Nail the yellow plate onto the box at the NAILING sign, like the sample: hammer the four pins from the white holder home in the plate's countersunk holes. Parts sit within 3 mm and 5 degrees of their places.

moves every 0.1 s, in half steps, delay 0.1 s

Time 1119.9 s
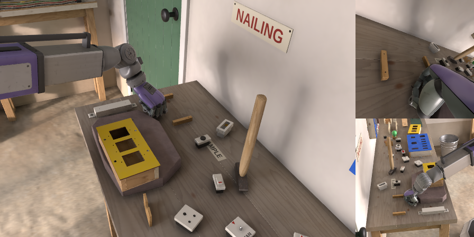C538 R483653444490599504593511465000t518542601i520554601m507534582r492531575l483531566e445594430

Rt499495503m500501503
Rt500495504m500501502r500500501
Rt500495504l500500502
Ri499504503m500501501
Rt500495504m500501501
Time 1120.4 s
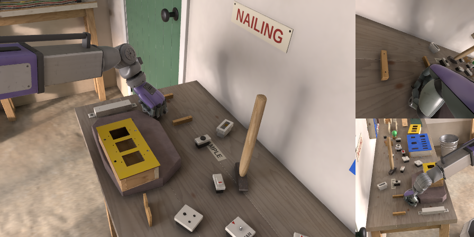C538 R483653444490599504593511465000t517540602i519556602m506535586r491532578l482532569e445594430

Ri499504503
hold
Ri499504503
Rt500496504i499505503
hold
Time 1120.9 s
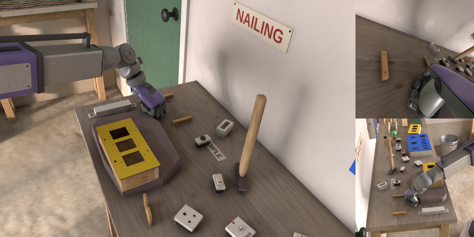C538 R483653444490599504593511465000t518538602i519556603m507536587r491532578l482532570e445594430

Rt499496504
Ri499505503
Rt499496504
hold
Rt500498503i500501502
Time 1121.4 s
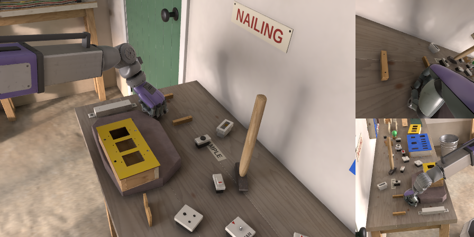C538 R483653444490599504593511465000t518538603i519557603m507536587r491532578l482532570e445594430

Rt499503502i500497500
R499504497t500503501i501496499
Rt500503501i501496499
R501502498
R501502498
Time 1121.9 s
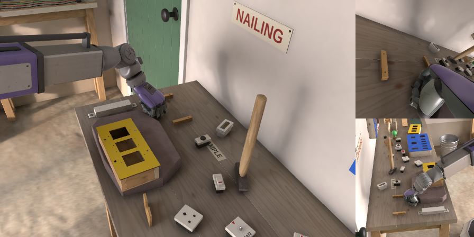C538 R483653444490599504593511465000t517542602i520554603m507536587r491532578l482532570e445594430

Rt500500502
Rt501501502i500498499
hold
hold
Rt501497501i500499499
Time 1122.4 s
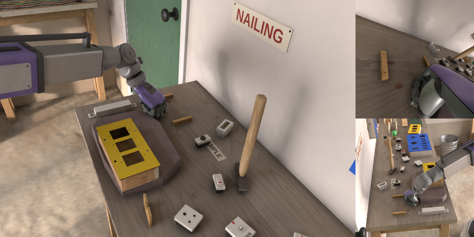C538 R483653444490599504593511465000t517543602i520554603m506536587r491532578l482532570e445594430

Rt501499500i501496498m500499498r500499498l501500499
Rt501502498i501494496m500498496r500499496l502499496
Rt501504498i501494496m500498496
R499502497t501501500i500497498m500498496r500499496l502500496
Rm500498496r500499496l501499496
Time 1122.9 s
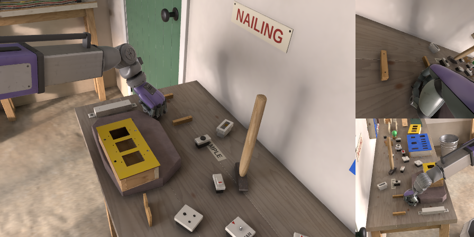C538 R483653444490599504593511465000t517542601i520553602m507534583r491531575l483531566e445594430

Rt501503500i501495497m500498496r500499496
Rt501504499m500499496r500499496l501499496
Rm500499496r500499496l501500497
R499498497t501504499m500499496
Rt501503500i499496497m500499498
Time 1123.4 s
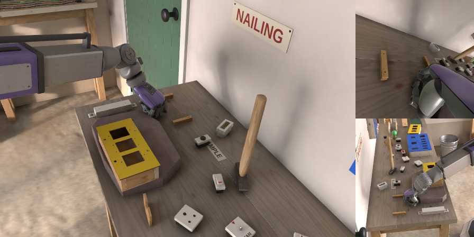C538 R483653444490599504593511465000t518543601i522552602m507532577r492529570l484530561e445594430

Rt500499501i498500499m500501504r500501503l500500502
R500496500t500494504i498505501m500503509r500500505l499502508
R500490500t500493503i498507502m500505510r500500505l499501507
R499486497r500501503
R499486497r500501502l500501502
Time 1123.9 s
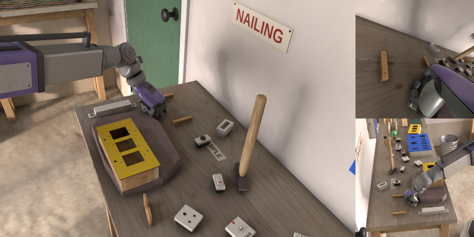C538 R483652444490599504593511465000t518537604i519558604m507535585r492529575l482531566e445594430

R499490497t500499500l500501502
Rr500501502l500501502
Rl500501502
Rl500501502
hold
R499496497
R499484497499494497500l500500501
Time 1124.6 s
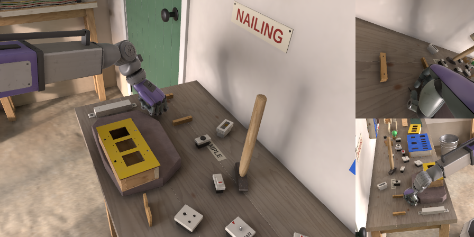C538 R483651444490599504593511465000t518536604i519560604m507537586r492531578l482533570e445592430

R498468499499484494500
R498446499498474489500
R498434499496466488500
R498436499498462489500
R498450499499462490500
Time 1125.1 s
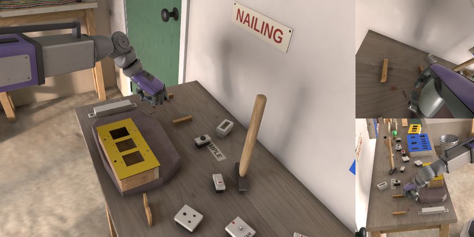C538 R483640444496600500599504484000t518536604i519560604m507537586r492531578l482532570e441586427

R499468497500462493500
R501484498499460497500
R503492499500458500500
R503494499502458501500
R501494498503460499500
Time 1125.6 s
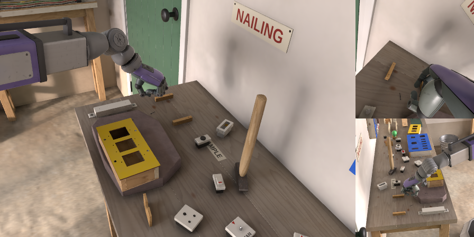C538 R483634445500600499598500518000t518536604i519560604m507537586r492531578l482532570e440581419

R502494497503460499500
R501496498500460500500
R501496498500460500500
R501496498500460500500
R502494497502460501500
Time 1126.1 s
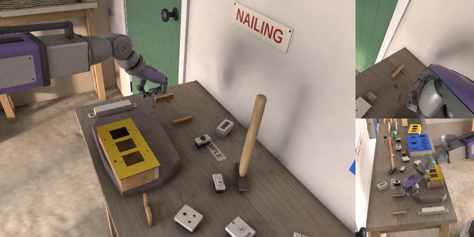C538 R484634445500600499586500551000t518536604i519560604m507537586r492531578l482532570e443580411

R504494498502460501500
R503494499502458501500
R503496499500458500500
R501496498500458500500
R501496498500460500500
